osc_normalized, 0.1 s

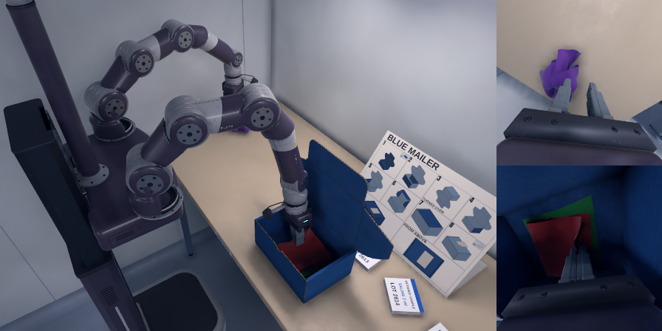R 411 -353 41, -2 -20 -98, 7 98 -20, 4. L 564 287 134, -2 0 -100, -84 -54 1, 32. Base. Camera -64 -870 951, 38 65 -66, 85 -53 -3

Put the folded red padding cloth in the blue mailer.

[0.000, 0.000, 0.000, 0.000, 0.000, 0.000, 0.72, 0.000, 0.000, 0.000, 0.000, 0.000, 0.000, 0.31, 0.000, 0.000, 0.000]
